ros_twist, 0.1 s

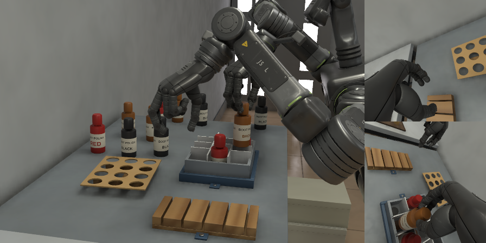R 364 229 979, -1 3 -100, 71 71 2, 19, tips 14 28 124, 23 62 126, 5 63 125, -10 43 56, -22 42 51. L 480 464 983, 0 0 -100, -91 -42 0, 44, tips 15 -17 124, 24 -76 125, 7 -77 125, -10 -40 66, -22 -39 59. Base. Camera 282 1369 1243, 19 -95 -26, -98 -21 2

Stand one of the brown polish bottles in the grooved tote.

right_twist: {linear: {x: -0.001, y: 0.002, z: -0.114}, angular: {x: 0.00, y: 0.00, z: 0.00}}
right_gripper: {position: 0.004}
right_thumb: {thumb_x: 0.000, thumb_y: 0.000, thumb_z: 0.000}
right_index: {index_x: 0.000, index_y: 0.000, index_z: 0.000}
right_middle: {middle_x: 0.000, middle_y: 0.000, middle_z: 0.000}
right_ring: {ring_x: 0.000, ring_y: 0.000, ring_z: 0.000}
right_little: {little_x: 0.000, little_y: 0.000, little_z: 0.000}
left_twist: {linear: {x: 0.000, y: 0.000, z: 0.000}, angular: {x: 0.00, y: 0.00, z: 0.00}}
left_gripper: {position: 0.045}
left_thumb: {thumb_x: 0.000, thumb_y: 0.000, thumb_z: 0.000}
left_index: {index_x: 0.000, index_y: 0.000, index_z: 0.000}
left_middle: {middle_x: 0.000, middle_y: 0.000, middle_z: 0.000}
left_ring: {ring_x: 0.000, ring_y: 0.000, ring_z: 0.000}
left_little: {little_x: 0.000, little_y: 0.000, little_z: 0.000}
cmd_vel: {linear: {x: 0.000, y: 0.000}, angular: {z: 0.00}}
